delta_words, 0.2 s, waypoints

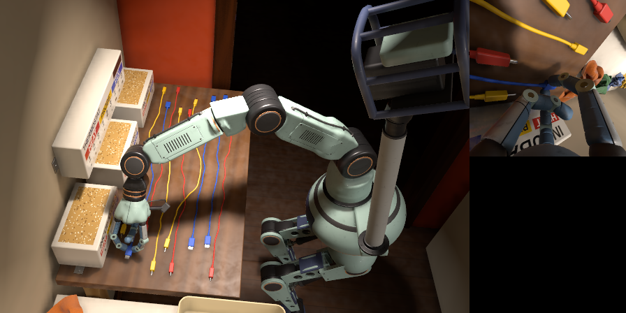R -207 1103 635, -8 86 -50, -13 -51 -85, 21, tips 0 28 103, 13 2 142, -14 2 143. Base. Camera 1129, 5 74 67, 100 -7 0

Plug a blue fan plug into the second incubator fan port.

R right 4 up 24 away 4 cw 7 close 15t500500500i479498488m521497488 B500500500
